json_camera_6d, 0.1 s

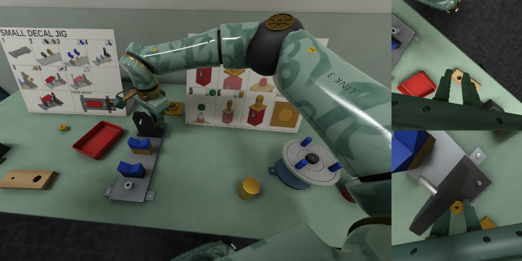R -134 -30 500, 1 63 78, -77 -49 41, 25. L -382 87 216, -1 64 77, -92 30 -25, 20. Base. Camera 1208, 0 -64 -77
{"right": {"position": [-0.134, -0.030, 0.500], "rotation": [-0.637, 0.602, -0.482, -0.771, -0.490, 0.407], "gripper": 0.025}, "left": {"position": [-0.382, 0.087, 0.216], "rotation": [0.387, 0.713, -0.584, -0.922, 0.295, -0.251], "gripper": 0.020}, "base": [0.000, 0.000, 0.000]}

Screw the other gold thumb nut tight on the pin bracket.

{"right": {"position": [-0.134, -0.031, 0.500], "rotation": [-0.637, 0.601, -0.482, -0.771, -0.489, 0.408], "gripper": 0.040}, "left": {"position": [-0.382, 0.087, 0.216], "rotation": [0.387, 0.713, -0.584, -0.922, 0.295, -0.251], "gripper": 0.020}, "base": [0.000, 0.000, 0.001]}
